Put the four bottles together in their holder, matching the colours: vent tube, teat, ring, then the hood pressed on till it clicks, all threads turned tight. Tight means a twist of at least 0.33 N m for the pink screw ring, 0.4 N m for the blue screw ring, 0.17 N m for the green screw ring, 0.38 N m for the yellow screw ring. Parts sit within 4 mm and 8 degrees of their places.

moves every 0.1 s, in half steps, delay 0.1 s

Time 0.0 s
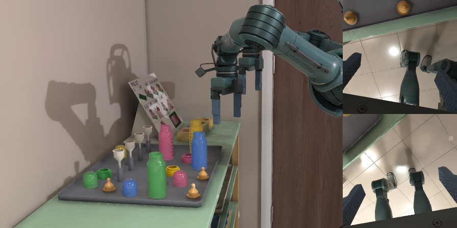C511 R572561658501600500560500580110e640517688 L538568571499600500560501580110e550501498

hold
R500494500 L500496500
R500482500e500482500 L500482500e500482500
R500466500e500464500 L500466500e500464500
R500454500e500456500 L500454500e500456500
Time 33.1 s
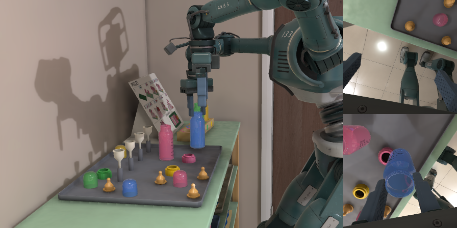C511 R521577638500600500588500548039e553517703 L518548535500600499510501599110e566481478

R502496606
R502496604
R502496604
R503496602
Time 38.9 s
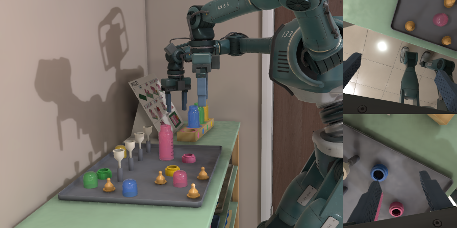C511 R501580673500600500587500548058e566518715 L518548535500600499510501599110e566481478

R464502396
R464500396
R466500402
R471502415
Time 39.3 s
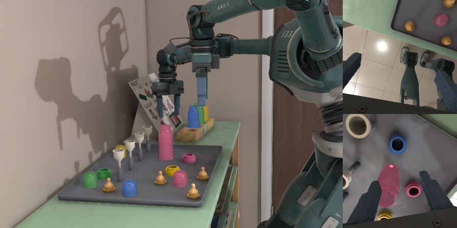C511 R494581650501600500587499549058e552518701 L518548535500600499510501599110e566481478

R481510439
R490514468
R496510489
hold
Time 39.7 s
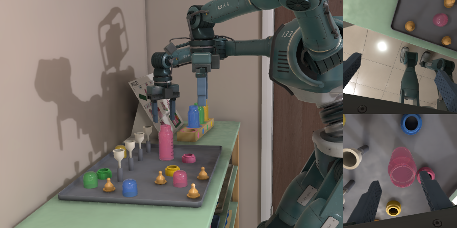C511 R491583639500600500587499549058e544520691 L518548535500600499510501599110e566481478

hold
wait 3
R501500502
hold
hold
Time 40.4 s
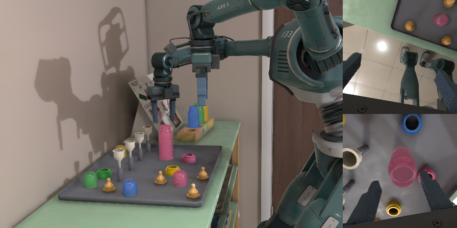C511 R491583639500600500587500549058e544520691 L518548535500600499510501599110e566481478

hold
R504514500
R507528502
R505532502
R503526501
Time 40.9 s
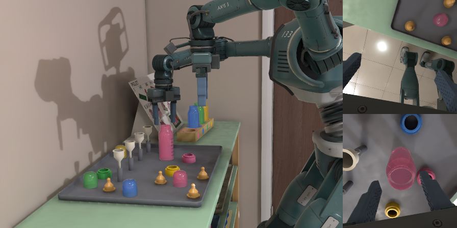C511 R491586639500600500587500549058e545521691 L518548535500600499510501599110e566481478

R500516500
R500506500
hold
hold
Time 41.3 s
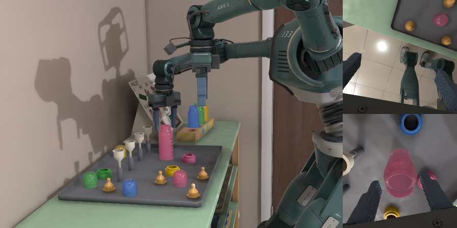C511 R492590639500600500587500549058e545523691 L518548535500600499510501599110e566481478

R500498500500500500477
hold
R500500500
hold
hold
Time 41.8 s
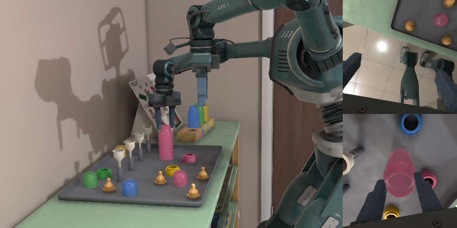C511 R492589639500600500587500549040e545523691 L518548535500600499510501599110e566481478

hold
R501486502500500500495
R501462504e502474506
R507446523
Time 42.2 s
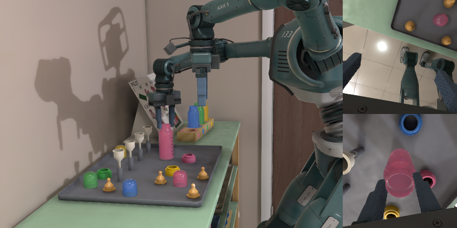C511 R492587640500600500587500549039e545523692 L518548535500600499510501599110e566481478

R517448556
R527462582
R532478595
R532488599
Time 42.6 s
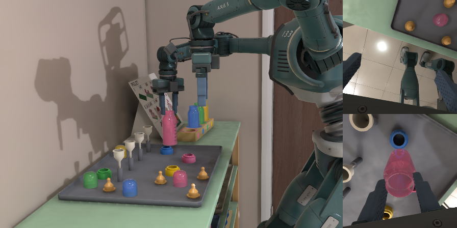C511 R496577653500600500587500549039e551517701 L518548535500600499510501599110e566481478

R532492599500498500500
R532492599
R532492599
R532494599
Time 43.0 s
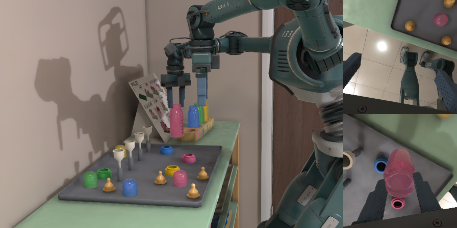C511 R503575675500600500587501550039e565516714 L518548535500600499510501599110e566481478

R532496599
R532496599
R532496599
R530498594e550496519
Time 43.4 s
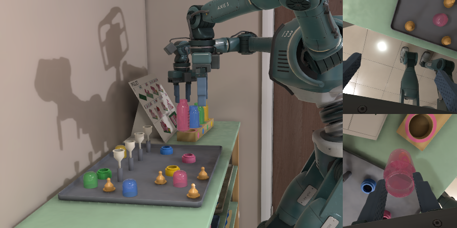C511 R510574697500600500587501550039e579517722 L518548535500600499510501599110e566481478

R529500587e544492515
R521504567e532500511
R513512540
R506512517
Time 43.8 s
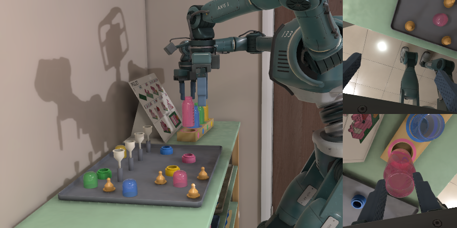C511 R515575714500600500587501550039e589517726 L518548535500600499510501599110e566481478

R502506506
hold
R500500500500498500500
hold
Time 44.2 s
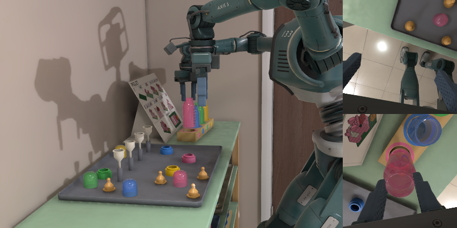C511 R515576715500600500587500550039e590517726 L518548535500600499510501599110e566481478

hold
R498520501
R498540501
R498548501
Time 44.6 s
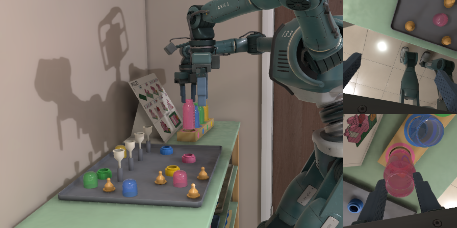C511 R515579715500600500586500551039e590518726 L518548535500600499510501599110e566481478

R498546501
R500534500
R500524500
R500512500
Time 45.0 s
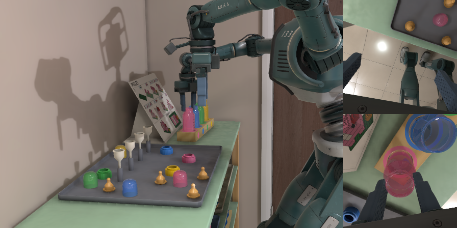C511 R515588716500600500586500551039e589520726 L518548535500600499510501599110e566481478

R500504500500500500504
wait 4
R500502500
R500500500500500500519
hold
hold
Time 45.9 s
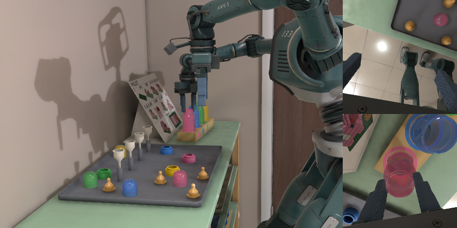C511 R515588715500600500586500551042e588520726 L518548535500600499510501599110e566481478

hold
R500496500500500500496
R497476497
R491456488
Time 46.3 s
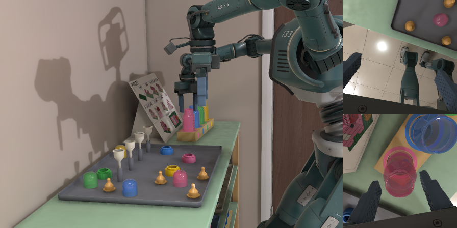C511 R515588715500600500586500551057e589520726 L518548535500600499510501599110e566481478

R469458465
R447472441
R436490428e426492470
R434502424e424494463 Le499504498
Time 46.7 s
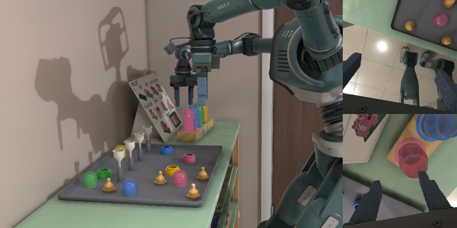C511 R509580708500600500586500551054e582519724 L518548535500600499510501599110e566481478

R433510425
R434514429
R433514427
R434516424500498500500
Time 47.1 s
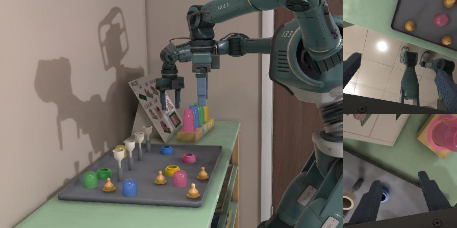C511 R494582692500600500586500551054e565518714 L518548535500600499510501599110e566481478

R435516426
R435516426
R442516432
R450516442
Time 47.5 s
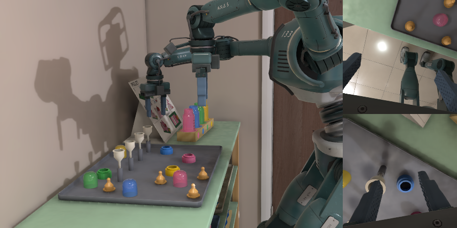C511 R480585676501600500586499551054e550521700 L518548535500600499510501599110e566481478

R466516462
R482518481
R493512494
hold
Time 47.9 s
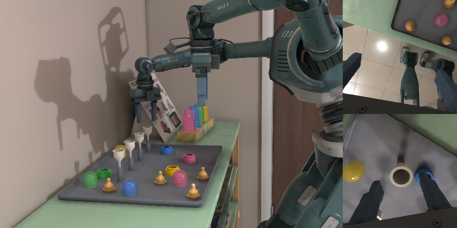C511 R472589666500600500586500551054e543524689 L518548535500600499510501599110e566481478

R500500500
hold
hold
R504510500
R506518500
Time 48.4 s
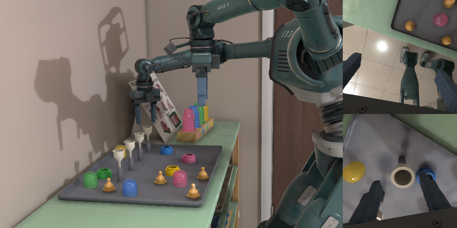C511 R472590666500600500586500551054e543524688 L518548535500600499510501599110e566481478

R504522500
R503520501
hold
R501504502
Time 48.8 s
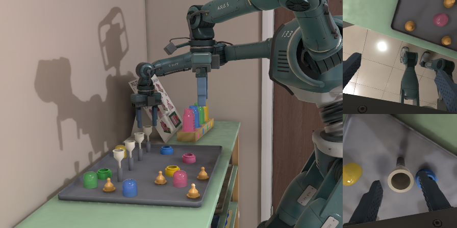C511 R473594666500600500586500552054e544526689 L518548535500600499510501599110e566481478

hold
hold
R500500500500500500480
hold
hold
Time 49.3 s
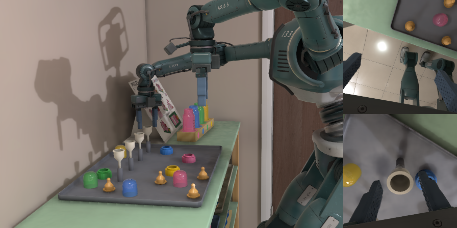C511 R473594666500600500586500551054e544526689 L518548535500600499510501599110e566481478

hold
hold
hold
R500494500500500500497
R500470500
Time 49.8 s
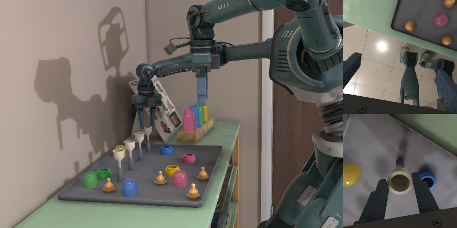C511 R473594666500600500586500551036e544526689 L518548535500600499510501599110e566481478

R501442502
R505416509
R515406522
R529420549
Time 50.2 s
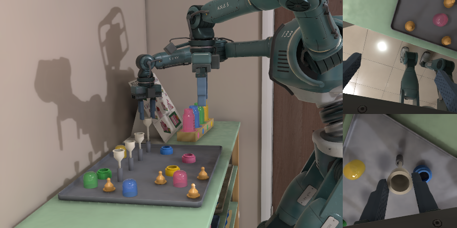C511 R474583667500600500586500551035e545521691 L518548535500600499510501599110e566481478

R543442573
R551456588
R553462589500502500500e560478562
R553466589
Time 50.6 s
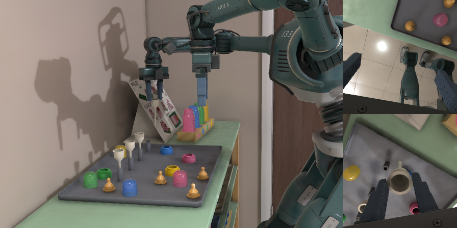C511 R482568682500600500586500552035e554514704 L518548535500600499510501599110e566481478

R554466591
R552468591
R552468591
R555472592499502498500
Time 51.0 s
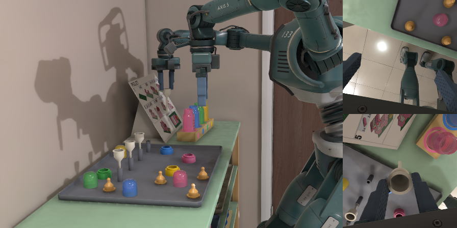C511 R494561702499600500586500551035e568511716 L518548535500600499510501599110e566482478

R556478594
R554486595500502500500
R556492594
R556498596
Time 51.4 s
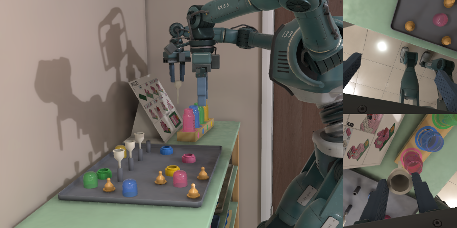C511 R505556722500600499587500550035e580511722 L518548535500600499510501599110e566482478

R557500598
R556500594502502499500
R556500594
R556500594500502500500
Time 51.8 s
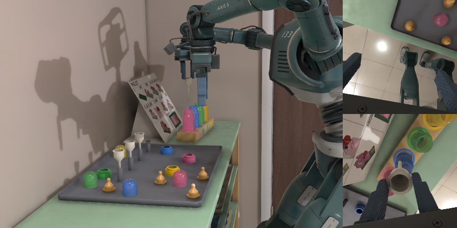C511 R518555744500600500587500549035e590513726 L518548535500600499510501599110e566482478

R556500594e517494504
R552500589
R545502579
R532510554502502499500
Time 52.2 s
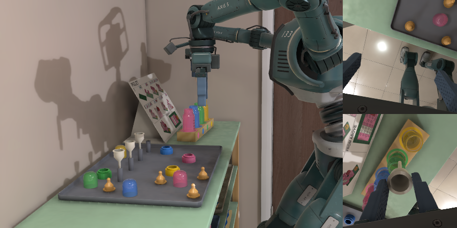C511 R529555764500600499588501548035e594512727 L518548535500600499510501599110e566481478

R515514528
R506510510
hold
hold
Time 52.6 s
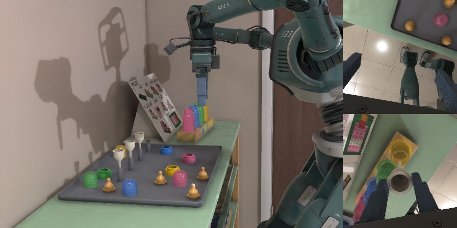C511 R534557772500600500588500548035e593513727 L518548535500600499510501599110e566482478

hold
hold
R498526501
R497556503
R499582503
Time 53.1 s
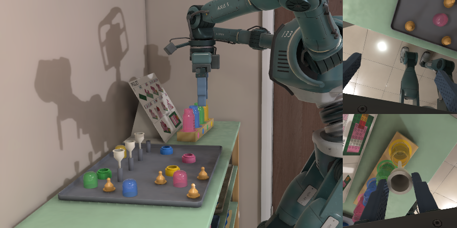C511 R534559772500600500588500548035e593513727 L518548535500600499510501599110e566482478

R498592501
R500584500
R500568500
R500552500
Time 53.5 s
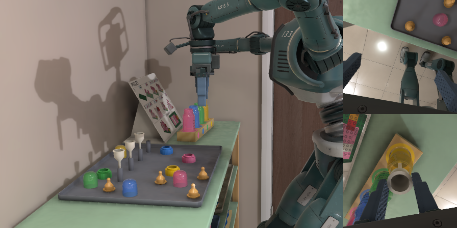C511 R534578773500600500588500548035e593518727 L518548535500600499510501599110e566482478

R499534498
R499516498
R500506500
hold
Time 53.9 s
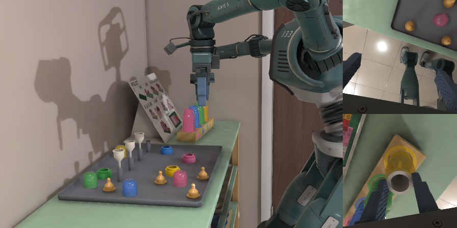C511 R534586773500600500588500547035e593521727 L518548535500600499510501599110e566481478

hold
R500502500
R500498500500500500519
hold
R500498500
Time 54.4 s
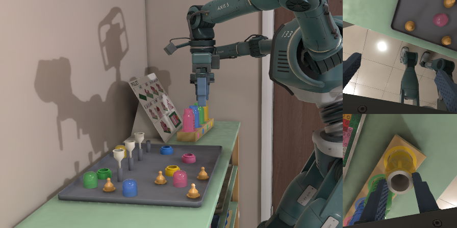C511 R534585773500600500588500548040e593521727 L518548535500600499510501599110e566482478

hold
R497496499
R494478490
R485464473
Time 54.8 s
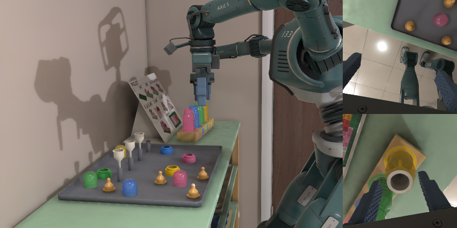C511 R534585773500600500588500547054e593521727 L518548535500600499510501599110e566482478

R471470447500498500500
R457486422
R450494408
R450498408e486492497 Le500500500
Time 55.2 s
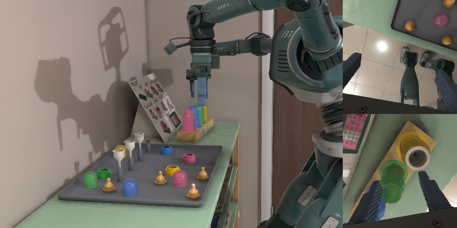C511 R528579761500600500588500548054e595519728 L518548535500600499510501599110e566482478

R449502406
R450502408
R450502408
R449500406498498501500
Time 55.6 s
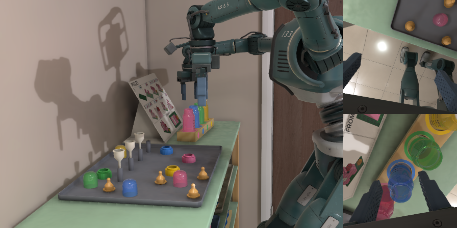C511 R517579741500600501588500548054e590518727 L518548535500600499510501599110e566481478

R451500407
R450502408
R450502408e446494476 Le500500500
R450502408
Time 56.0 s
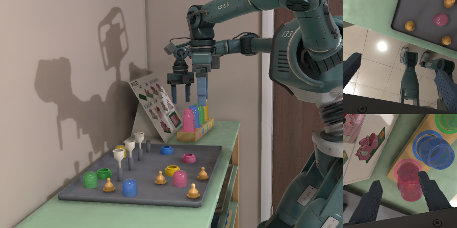C511 R506580720500600500587500549054e581518723 L518548535500600499510501599110e566481478

R450504408
R449508406500498500500
R450510408
R450510408
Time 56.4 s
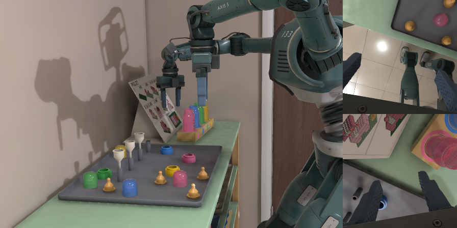C511 R495581700500600500587500549054e568518716 L518548535500600499510501599110e566481478

R450510408
R449512406
R450512410
R450512408
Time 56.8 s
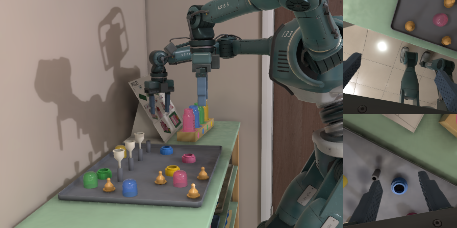C511 R484583679500600500587500549054e554519705 L518548535500600499510501599110e566481478

R452512409500498500500
R453512411
R455510417
R459510426
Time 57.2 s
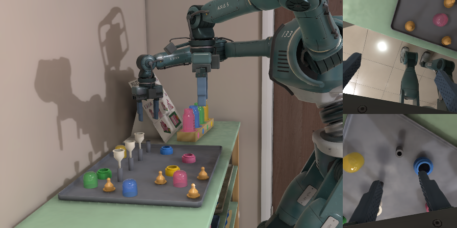C511 R474586659501600500587499550054e542522687 L518548535500600499510501599110e566481478

R472514451
R485518473
R495512491
hold
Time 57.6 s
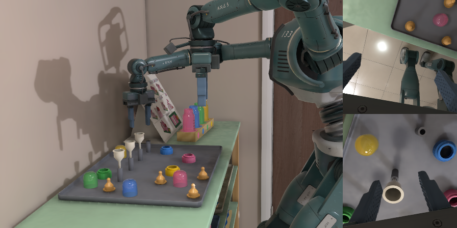C511 R468589647501600500587499550054e537524673 L518548535500600499510501599110e566481478

hold
B500501500
B500506499
B500513498
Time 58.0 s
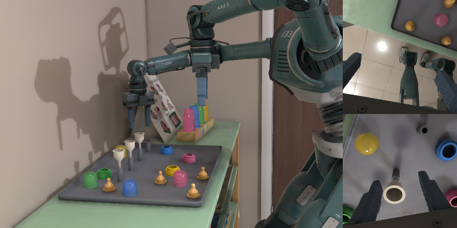C511 R467589647500600500587500550054e537524673 L518548535500600499510501599110e566481478

B501521498
B501523498
B500521498
B500514498
